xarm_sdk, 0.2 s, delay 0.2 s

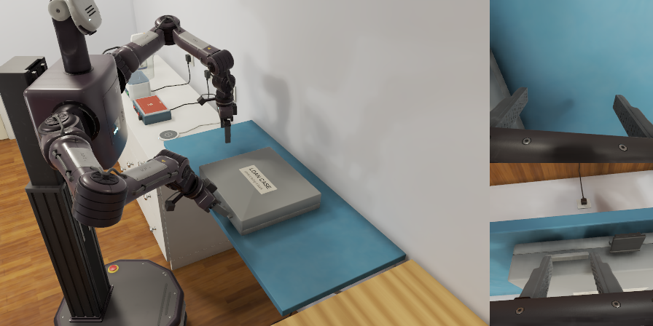R 444 -121 876, 54 29 -79, -46 89 0, 48. L 445 289 913, 0 1 -100, -18 98 1, 110. Base. Camera 518 -1114 1700, 0 83 -55, 100 0 0
right.set_servo_cartesian([443.7, -121.2, 875.7, 179.8, 37.9, -152.6])
right.set_gripper_position(368)
left.set_servo_cartesian([444.6, 288.9, 912.8, 179.7, 0.1, -169.5])
left.set_gripper_position(847)
base.move(0.0, 0.0, 0.0)

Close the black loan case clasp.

right.set_servo_cartesian([418.9, -92.1, 878.6, 179.8, 23.0, -152.5])
right.set_gripper_position(144)
left.set_servo_cartesian([445.3, 289.7, 912.1, 179.8, 0.1, -169.5])
base.move(-0.1, 0.2, 0.0)
